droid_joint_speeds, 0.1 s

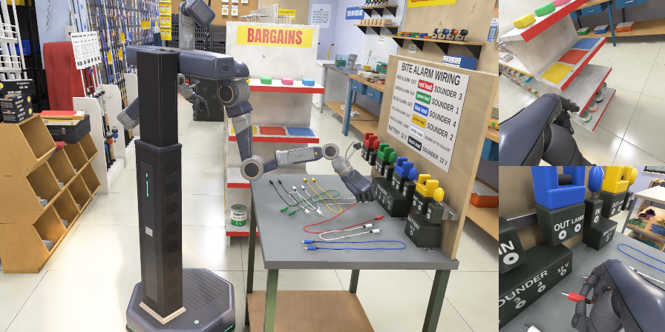R joints 79 25 -23 82 -7 -61 67, 328 -697 46, 48 -16 -86, -35 -94 -2, 0, tips 18 36 106, 18 57 108, 6 44 66, -10 42 59, -21 41 53. L joints 100 46 -77 131 55 -86 30, 375 287 181, 4 -26 -97, -98 -17 0, 72, tips 15 12 123, 15 -106 124, 6 -44 74, -10 -40 66, -21 -39 59. Torso joints 628. Base. Camera -1055 -1277 661, 72 61 -33, 66 -75 5

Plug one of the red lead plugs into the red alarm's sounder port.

[-0.53, 0.10, -0.10, 0.16, -0.43, -0.64, 0.75, 0.99, 0.000, 0.000, 0.000, 0.000, 0.000, 0.000, 0.000, 0.000, 0.000, 0.000, 0.000, 0.000, 0.000, 0.000, 0.000, 0.00, 0.00, 0.00, 0.00, 0.00, 0.00, 0.01, 0.25, 0.000, 0.000, 0.000, 0.000, 0.000, 0.000, 0.000, 0.000, 0.000, 0.000, 0.000, 0.000, 0.000, 0.000, 0.000, 0.000, 0.000, 0.000, 0.00]
